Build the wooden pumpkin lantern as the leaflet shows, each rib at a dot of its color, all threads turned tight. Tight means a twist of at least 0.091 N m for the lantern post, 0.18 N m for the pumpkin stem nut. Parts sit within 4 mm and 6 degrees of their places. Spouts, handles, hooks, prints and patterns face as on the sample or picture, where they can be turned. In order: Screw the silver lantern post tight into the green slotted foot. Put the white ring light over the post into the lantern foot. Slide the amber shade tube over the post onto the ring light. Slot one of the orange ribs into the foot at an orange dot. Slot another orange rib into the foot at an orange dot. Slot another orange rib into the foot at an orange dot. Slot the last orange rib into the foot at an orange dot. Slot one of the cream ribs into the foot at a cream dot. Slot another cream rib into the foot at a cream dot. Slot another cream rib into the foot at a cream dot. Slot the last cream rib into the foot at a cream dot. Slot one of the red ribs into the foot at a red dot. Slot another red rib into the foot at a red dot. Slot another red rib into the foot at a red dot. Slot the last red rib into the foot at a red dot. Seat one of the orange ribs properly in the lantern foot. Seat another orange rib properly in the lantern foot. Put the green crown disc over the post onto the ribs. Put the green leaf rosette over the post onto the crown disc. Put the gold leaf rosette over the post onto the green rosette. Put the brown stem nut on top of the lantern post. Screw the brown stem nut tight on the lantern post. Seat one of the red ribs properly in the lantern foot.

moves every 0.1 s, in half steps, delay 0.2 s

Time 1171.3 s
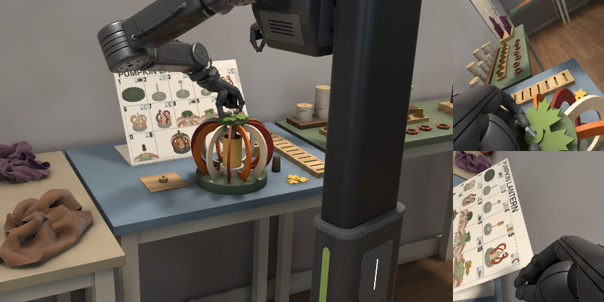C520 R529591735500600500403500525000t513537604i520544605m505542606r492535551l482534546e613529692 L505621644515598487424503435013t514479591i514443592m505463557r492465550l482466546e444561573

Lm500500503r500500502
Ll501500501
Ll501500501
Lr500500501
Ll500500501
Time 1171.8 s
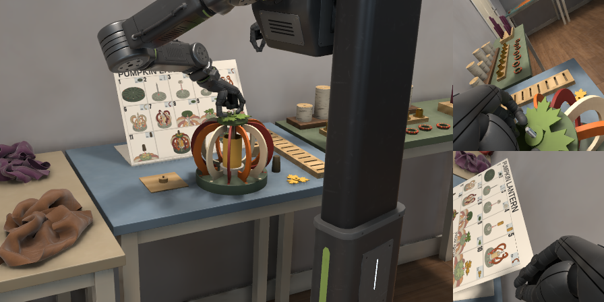C520 R529591735500600500403500525000t513537604i520544605m505542606r492535551l482534546e613529692 L505621644515598487424503435020t514484591i514439592m505464562r492465554l482467549e444561573

Lr500501501
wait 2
Lr500501501
Rt500498501i501506502m500495496
Rt499482503i500520503m499490484r500500501
Rt499468502i497533502m499490469r500500502l500500501
Rt499466500i494536498m500497464r500500503
Rt500468496i494526496r500500502l500500502
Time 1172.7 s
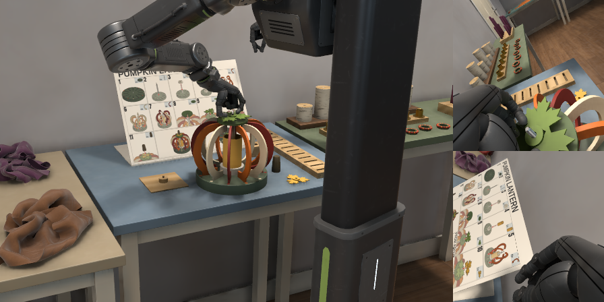C520 R529591735500600500403500525005t513528607i521556608m504535596r492535551l482534546e613529692 L505621644515598487424503435020t514484591i514439592m505464562r492467556l482467550e444561573

Ri495515496r500500502
Ri497506498m501501497
Rm501502497l500500501
Rr500499501
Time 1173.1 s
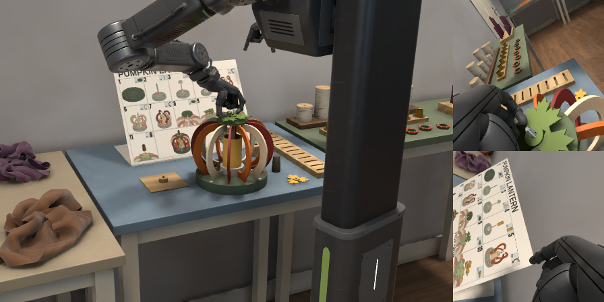C520 R529591735500600500403500525056t512493604i514588604m505535565r492535554l482534548e613529692 L505621644515598487424503435020t514484591i514439592m505464562r492467556l482467550e444561573

R500500492t500507501i499497501m500501498r500499501l500499501 L499496498
R505512474500502500500t500510498i499492500 L499474498
R511530453498506501500t500514493i500488496 L495450496
R520550425498508501500t500513487i500489491 L473438492501494502500t500499500
R525566401495510503500t501510488i501489487 L445440488501486502500
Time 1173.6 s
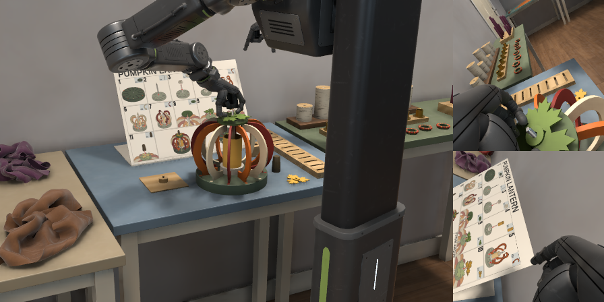C520 R529592734500600500403500525052t513496604i512585605m505536562r492534555l482533550e613529692 L505621644515598487424503435020t514484591i514439592m505464562r492467556l482467550e444561573

R530576384495512503500t501511493i501490491 L409450484503476505500e462454445
R530580375493514504500i501490495 L383460481502468507500
R529584371493514504500t500505499i500497498 L365466478502464507500
R529584371493514504500t500503500i500496500 L359468478502462507500
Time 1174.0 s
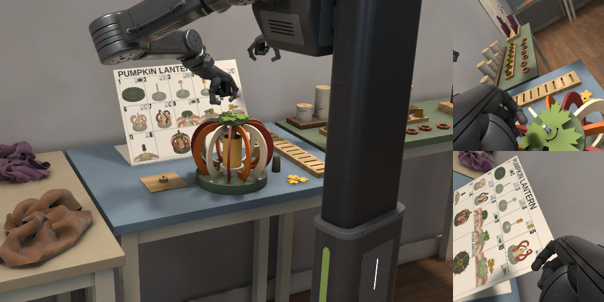C520 R532601722499600498405500530029t513511591i513569593m505536562r492534555l482533550e619530689 L498612643514598489428503431019t514483591i514439592m505464562r492467556l482467550e440555569

R530584373493512502500t499500499i500498499 L355468477502460507500
R530584373493512504500t500499500i500498500 L355470477502460509500
R532584376493514504500t500498500 L355470477502460509500
R532584374493514504500t500502500i500496500m500500499r500500499 L355470477502462509500
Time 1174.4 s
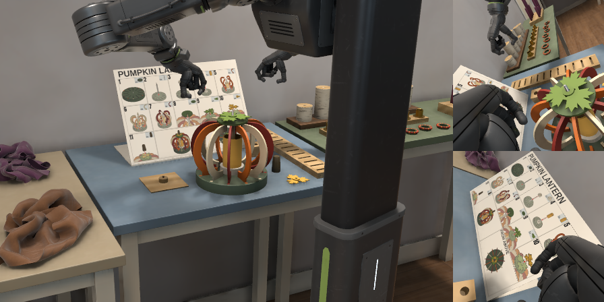C520 R537615702497600495407499538021t513516591i513563591m505536562r492534555l482533550e625535686 L477607640513599493443501418019t514483591i514439592m505464562r492467556l482467550e435549556

R532584376494514505500t501500500i500499500m500501500r500500501 L355468477502462509500
R532584376495514503500t500503499i500497499m500500499r500500499e506562473 L355468477502460509500e494464457
R532584376495514503500t500501500i500501500m500500501r500500501 L357468477502460509500
R532584376495514503500t500501500 L357468477502460509500
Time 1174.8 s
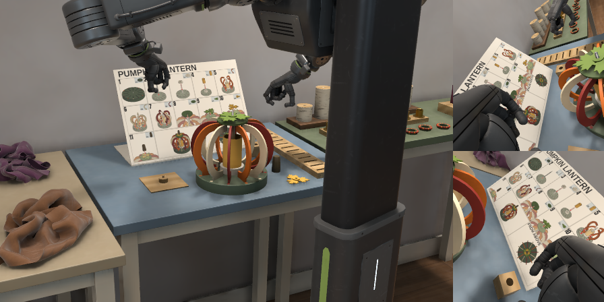C520 R542628683495600491410500544020t513516590i514560591m505537562r492534555l482533550e628543682 L454602637509599496461500408019t514483591i514439592m505464562r492467556l482467550e433543545

R532584376493514504500 L357470477502460509500
R532584376493514504500 L357470477502460509500
R533582380494514505500 L361470478502462509500
R530578388495512503500 L366470480502464509500
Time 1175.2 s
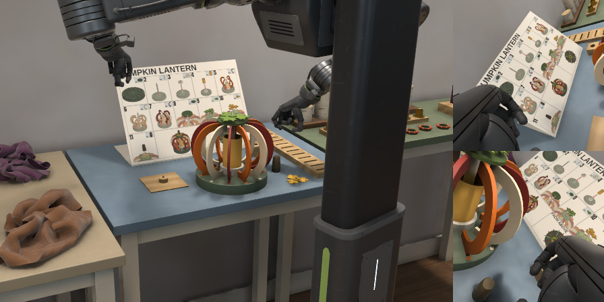C520 R546640666494599489413500550019t514517590i514561591m505536563r492534556l482533550e629554676 L434598634506600498479500402019t514483591i514439592m505464562r492467556l482467550e433539540

R525572414498510501500e491562454 L387474482502470509500
R517564442498506501500 L413480485500476506500
R509544469 L446488491501484504500
L474492497
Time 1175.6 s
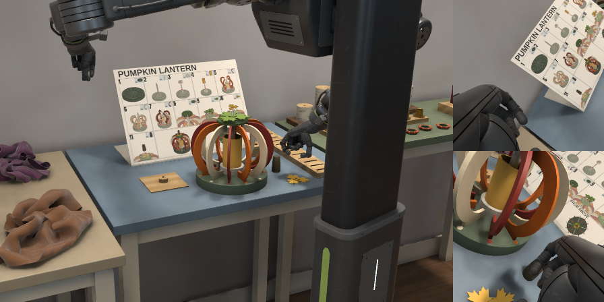C520 R551654647491599487418500557019t514517590i514561591m505536563r492534556l482533550e629566668 L410593631502600500502500400019t514483591i514439592m505464562r492467556l482467550e433537539

hold
hold
hold
hold
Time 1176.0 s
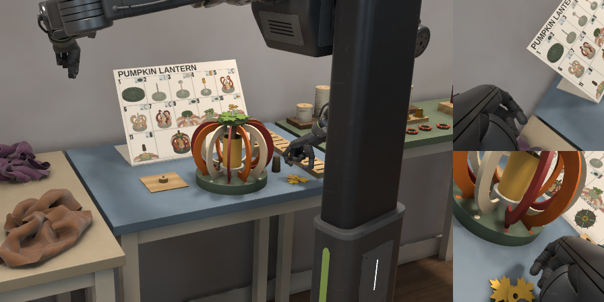C520 R552660643490599486418500558019t514517590i514561591m505536563r492534556l482533550e627570665 L403592630501600501509501400019t514483591i514439592m505464562r492467556l482467550e433536539

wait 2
R502500501 L504500501
R503502503
hold
L504498501
hold
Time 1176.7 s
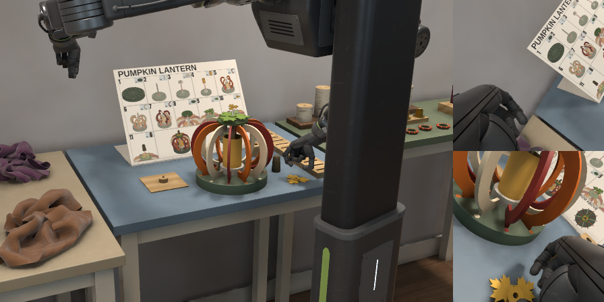C520 R552660643490599486418500558019t514517590i514561591m505536563r492534556l482533550e627570665 L403592630500600501509501400019t514483591i514439592m505464562r492467556l482467550e433536539

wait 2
R500512500
R498526501
R498536501
R498540499
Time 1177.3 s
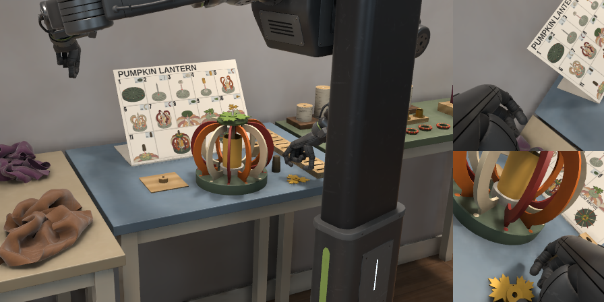C520 R553660643490599486418500558019t514517590i514561591m505536563r492534556l482533550e627570665 L403591630500600501509501400019t514483591i514439592m505464562r492467556l482467550e433536539

R500536500
R501528498
R502518499
hold
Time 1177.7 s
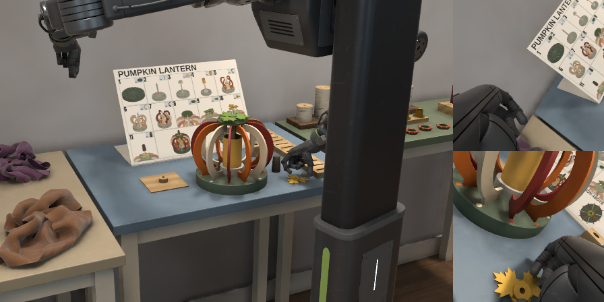C520 R552666643490598486418500558019t514517590i514561591m505536563r492534556l482533550e625573663 L403592630500600501509501400019t514483591i514439592m505464562r492467556l482467550e432536539

hold
R502500501
Rt500503500i500498500
Rt500505500i500495500
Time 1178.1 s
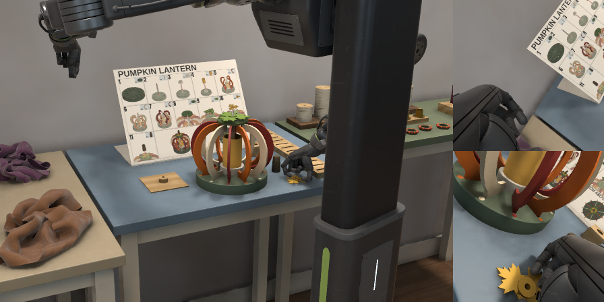C520 R552668643490599486418500558019t514518590i514561591m505536563r492534556l482533550e625574662 L403591630500600501509501400019t514483591i514439592m505464562r492467556l482467550e433536539

hold
Ri501495500
Rt501502500i501495500
hold
Rt500502500i500496500
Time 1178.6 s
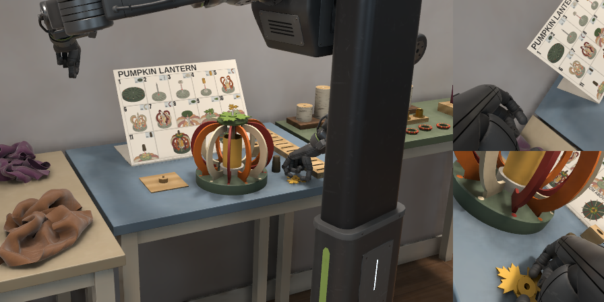C520 R552669644490599486418500558013t514522590i514557591m505536563r492534556l482533550e625574662 L403592630500600501509501400019t514483591i514439592m505464562r492467556l482467550e432536539

Rt500503500i500495500
Rt500500499i500499500r500500499
Rt500502498i500497498m500500498r500500498l501500499
R502500499t501503498i501497498m500500497r500500497l501500498
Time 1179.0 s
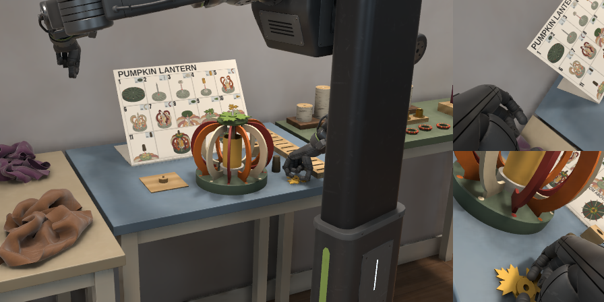C520 R552668644490599486418500558009t514523591i515553592m505536563r492534556l482533550e625574662 L403592630500600501509501400019t514483591i514439592m505464562r492467556l482467550e432536539

R502494499t501505499i501496498
R502488499t500504499m500500497r500500498l500500498
R502478499m500500497r500500498l500500498
R501470498r500500498
